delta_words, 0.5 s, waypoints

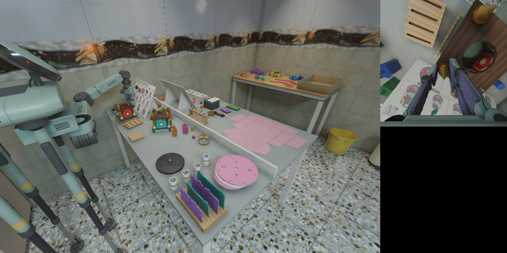R -537 512 1306, 0 100 -1, -93 0 37, 23. Base. Camera 663, -2 51 86, 100 4 0

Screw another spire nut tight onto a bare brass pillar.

R open 10 B500500500
